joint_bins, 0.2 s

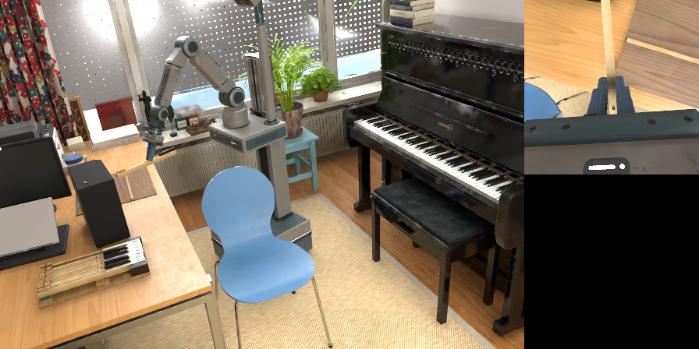R joints -4 30 3 115 -12 8 12, 614 62 199, 46 5 -88, 10 -99 0, 10. Torso joints 543. Base. Camera 1316 2070 1039, -50 -75 -44, -79 60 -12

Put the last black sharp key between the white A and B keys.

77 128 97 125 129 133 162 1 128 128 128 128
